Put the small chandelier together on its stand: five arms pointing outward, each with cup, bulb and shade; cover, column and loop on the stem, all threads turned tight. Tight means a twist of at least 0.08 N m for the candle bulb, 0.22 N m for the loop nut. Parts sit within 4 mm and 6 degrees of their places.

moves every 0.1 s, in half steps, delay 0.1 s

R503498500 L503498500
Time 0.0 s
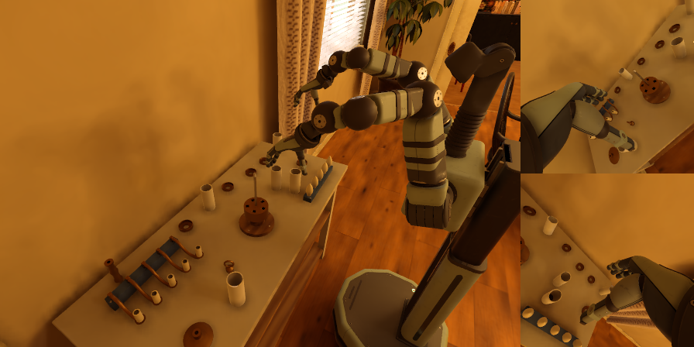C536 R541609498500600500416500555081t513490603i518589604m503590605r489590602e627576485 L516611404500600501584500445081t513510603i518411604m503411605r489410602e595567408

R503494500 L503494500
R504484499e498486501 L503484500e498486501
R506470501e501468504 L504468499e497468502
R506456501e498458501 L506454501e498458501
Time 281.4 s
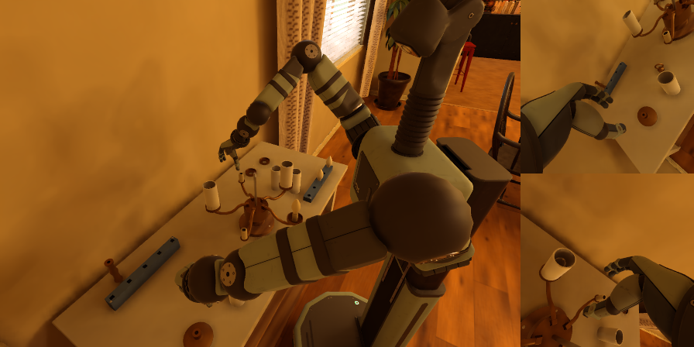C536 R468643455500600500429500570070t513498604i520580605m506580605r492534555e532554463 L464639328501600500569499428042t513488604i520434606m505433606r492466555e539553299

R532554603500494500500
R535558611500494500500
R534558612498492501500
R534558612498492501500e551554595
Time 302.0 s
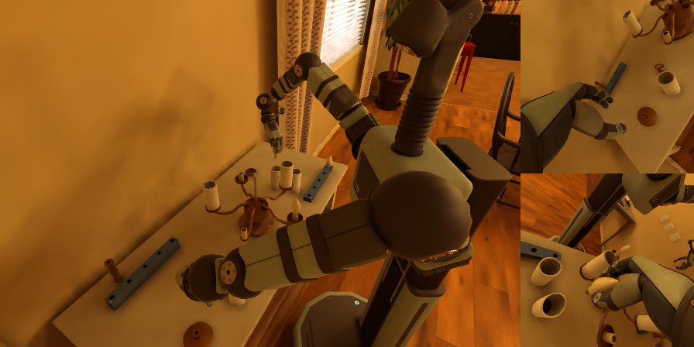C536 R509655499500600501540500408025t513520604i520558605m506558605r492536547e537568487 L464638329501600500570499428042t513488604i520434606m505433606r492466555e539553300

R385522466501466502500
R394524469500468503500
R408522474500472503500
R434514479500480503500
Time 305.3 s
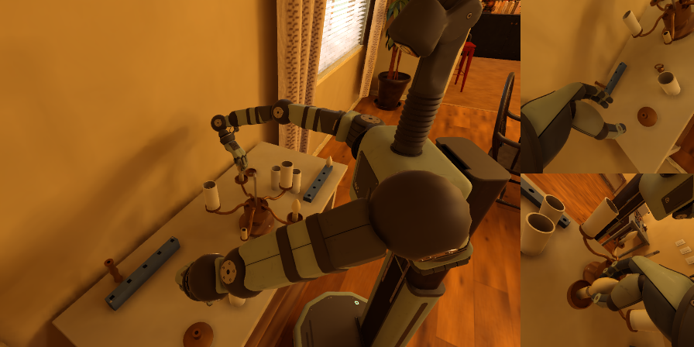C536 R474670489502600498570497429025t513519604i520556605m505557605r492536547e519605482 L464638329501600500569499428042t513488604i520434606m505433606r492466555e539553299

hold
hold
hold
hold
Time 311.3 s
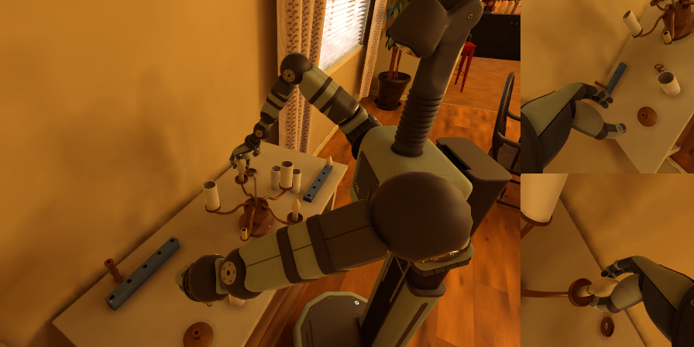C536 R474669488501600500401501516040t513513604i520565606m505565606r492534555e525561461 L464638329501600500569499428042t513488604i520434606m505433606r492466555e539553299

R501500502501388502500
R502500499501386502500
R502500499498386501500
R503498498498388501500
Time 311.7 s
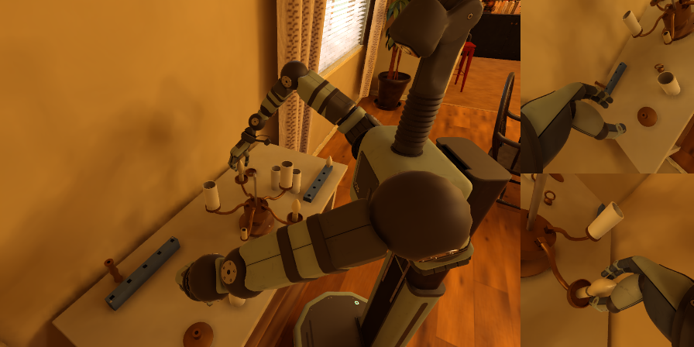C536 R473670488500600500422500438040t513513604i520565606m505565606r492534555e526571477 L464638329501600500570499428042t513488604i520434606m505433606r492466555e539553299

R504498499500402500500
R503498498500420500500
R503500498500432500500
R504500499501432502500e508584531
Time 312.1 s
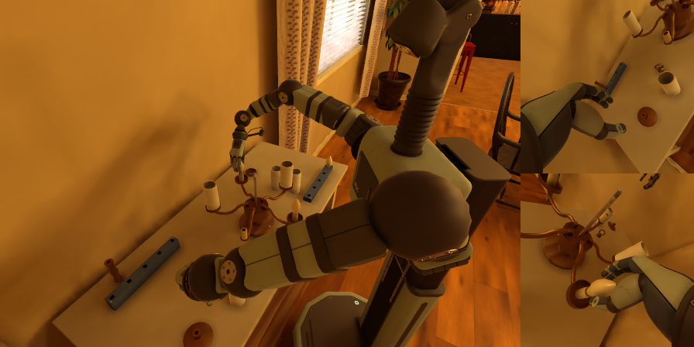C536 R473670488500600500484500401040t513513604i520565606m505565606r492534555e525594488 L464638329501600500569499428042t513488604i520434606m505433606r492466555e539553299

R504500502503432500500e503564518
R504496499500430500500
R504496495499424498500
R504498495500418500500
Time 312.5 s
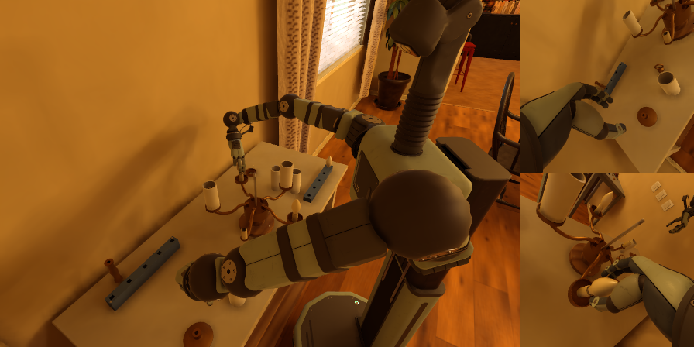C536 R474670489500600500529500404040t513513604i520565606m505565606r492534555e526603490 L465638329501600500569499428042t513488604i520434606m505433606r492466555e539553299

R504500495500426500500e466526461
R504498495500448500500e479506468
R505498496500472500500
hold
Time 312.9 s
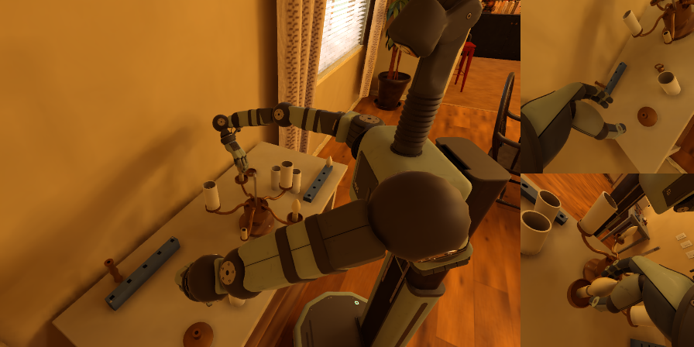C536 R473671488500600500568500427040t513513604i520565606m505565606r492534555e520609484 L464639329501600500569499428042t513488604i520434606m505433606r492466555e539553299

R504498499
hold
hold
hold
Rt500503500i500496500m500496500e496494498
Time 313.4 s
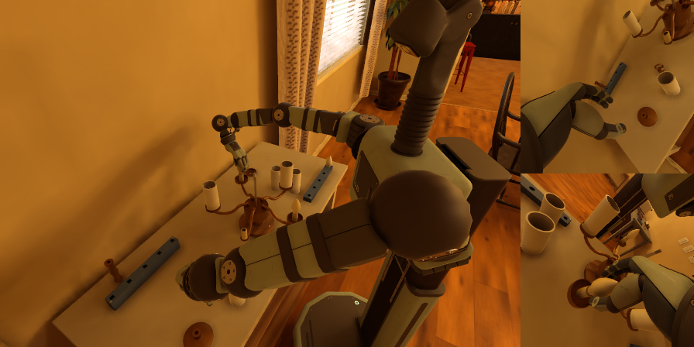C536 R474671488500600500570500428040t513513604i520565606m505565606r492534555e520609483 L464638329501600500569499428042t513488604i520434606m505433606r492466555e539553299

R503498498t500507500i500494500m500494500
Rt500510500i500494500m500494500
Rt500504500i500494500m500494500
Rt500500499i500498500m500499500
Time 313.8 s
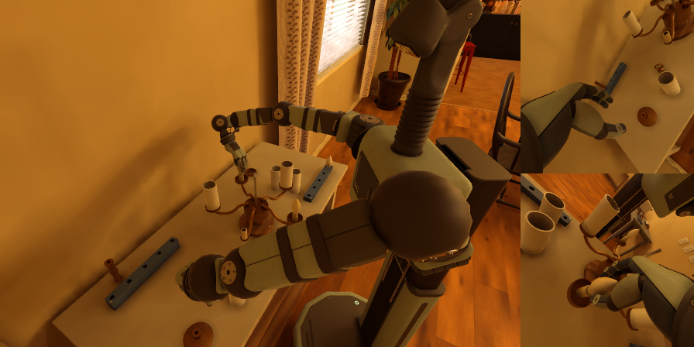C536 R473671488500600500570500428030t513518605i520560606m505560606r492534555e520607483 L464638329501600500570499428042t513488604i520434606m505433606r492466555e539553299

R505498496500508500500t500508498i499496499m500496498r500500499
R505498496500546500500t501516496i499493498m500493497r500500498e517468520
R503498498502588499500t502521494i499491497m500492496r500500497
R506496498502608499500
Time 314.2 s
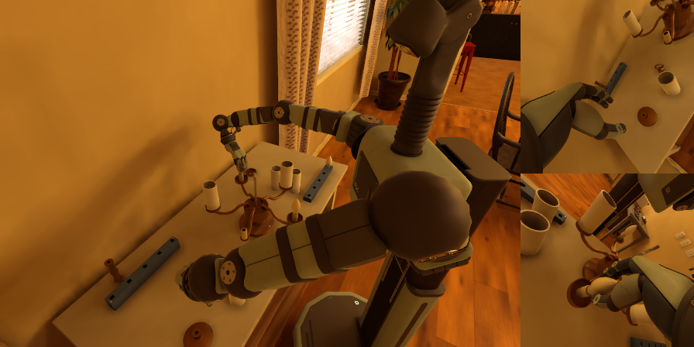C536 R473671488500600500559500419026t512519604i520557605m505557605r492534554e521604485 L464639329501600500569499428042t513488604i520434606m505433606r492466555e539553299

R505496496500612500500i499491498m500492498r500500498
R504496495500614500500r500500498
R502498496500616500500r500500498
R502498496500614500500m500491497r500500498
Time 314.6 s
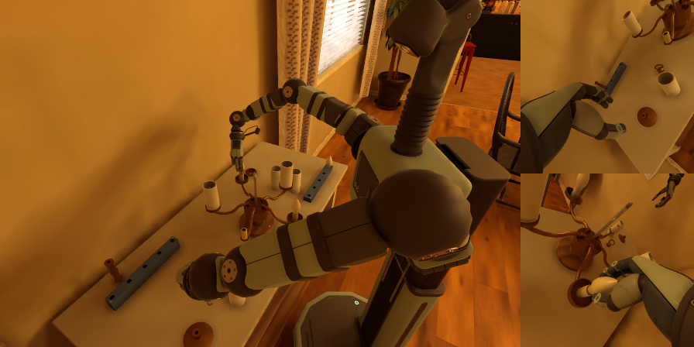C536 R474670489501600500471500404025t512520604i521557605m505558605r492534551e532582491 L465638329501600500570499428042t513488604i520434606m505433606r492466555e539553299

R502498496502612499500
R502498496502614499500t504519495i498490497r500501498
R502500496503612500500
R502500496503612498500
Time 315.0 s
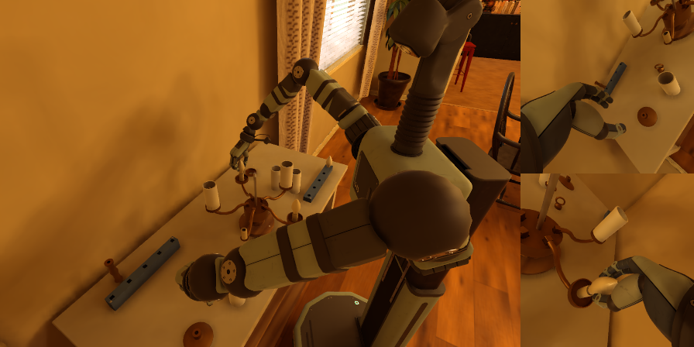C536 R473670489502600499414501448025t512520604i521557605m505558605r492534549e538571490 L464638329501600500569499428042t513488604i520434606m505433606r492466555e539553299

R501498494502612499500e475462444
R499498496502610499500r499501499
R498500494502610499500
R498500494502610499500
